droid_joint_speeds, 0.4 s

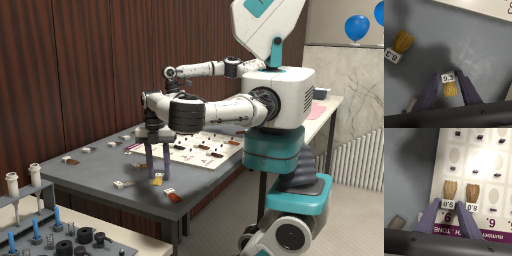R joints 99 22 -102 63 -68 97 -137, 517 -157 24, -26 2 -97, 6 100 0, 41. L joints 119 75 -119 123 -81 87 -27, 345 331 10, -7 -2 -100, -95 -30 7, 43. Torso joints 284. Base. Camera -259 1323 524, 42 -86 -29, -90 -44 1

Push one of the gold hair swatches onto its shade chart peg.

[0.01, 0.00, 0.00, 0.00, 0.00, 0.01, 0.00, 0.66, 0.01, 0.00, 0.01, 0.00, 0.01, 0.01, 0.00, 0.87, 0.000, 0.000, 0.000, 0.000]
